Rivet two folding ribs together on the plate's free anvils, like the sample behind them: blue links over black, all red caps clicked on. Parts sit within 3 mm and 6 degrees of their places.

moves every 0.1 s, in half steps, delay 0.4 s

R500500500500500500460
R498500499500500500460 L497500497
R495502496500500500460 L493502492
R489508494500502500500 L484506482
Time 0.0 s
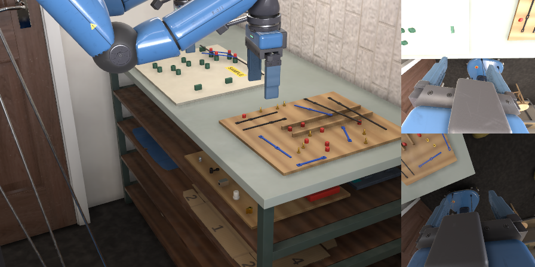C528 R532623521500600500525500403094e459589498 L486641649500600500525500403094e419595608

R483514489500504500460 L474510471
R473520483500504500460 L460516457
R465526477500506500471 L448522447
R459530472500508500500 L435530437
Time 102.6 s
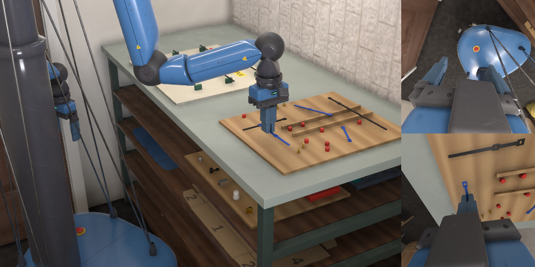C528 R540676579501600500590500543004e463636594 L375728676500600500579500439094e336623625

R463500610502554501500
R463500610502554501500
R465500609502554501500
R463500610502554501500
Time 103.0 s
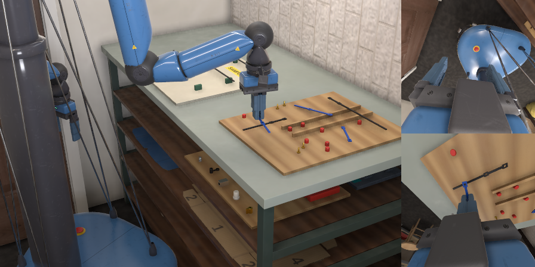C528 R534675598500600499599500513004e456637597 L375728677500600500579500439094e336623625

R463500610502554501500
R465500611502554501500
R465500611502554501500
R464500612502554501500
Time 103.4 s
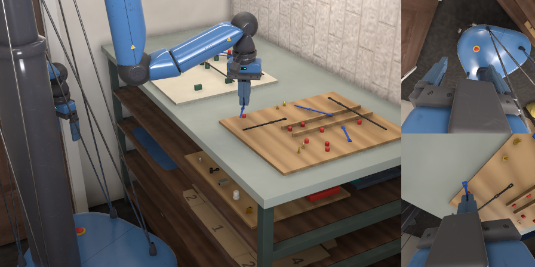C528 R526675622500600499596500472004e453637598 L375728677500600500579500439094e336623625

R464500612502554501500
R465500611502552501500
R465500611502552501500
R464498612502554501500
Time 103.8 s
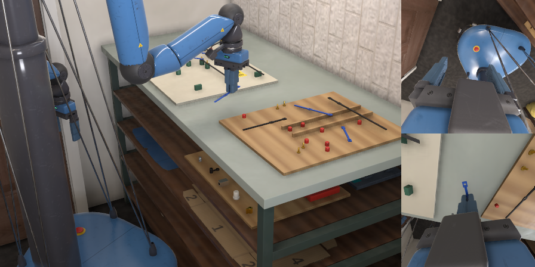C528 R518675646500600499577500436004e456637602 L375728677500600500579500439094e336623625

R464498612502554501500
R464500612502554501500
R464500612502554501500
R465498611500554500500
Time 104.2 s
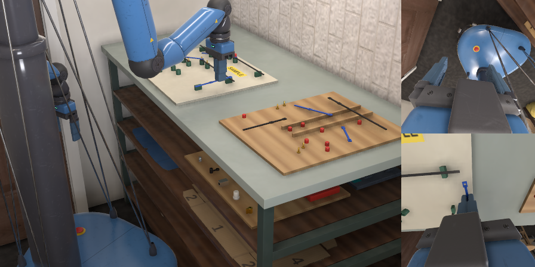C528 R510675670500600499546500411004e462635612 L375728677500600500579500439094e336623625

R467498605500552500500
R469498597503546499500
R473498586503540499500
R478498573502534501500
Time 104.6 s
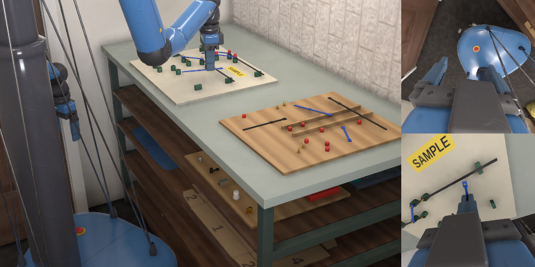C528 R501675695500600499506499400004e465630628 L375728677500600500579500439094e336623625

R484498554502526501500
R489498539502520501500
R492500525502512501500
R496498511500506500500
